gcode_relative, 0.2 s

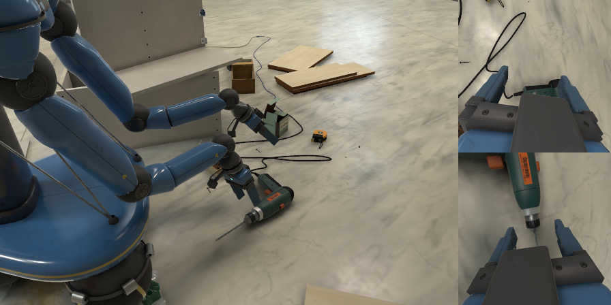R 561 -5 114, 32 -11 -94, 42 -87 25, 72. L 707 202 215, 66 -7 -75, 5 -99 14, 94. Camera 292 -892 921, 19 81 -56, 97 -25 -4

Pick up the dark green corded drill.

T1 G91 G1 X2.1 Y-2.4 Z-7.9
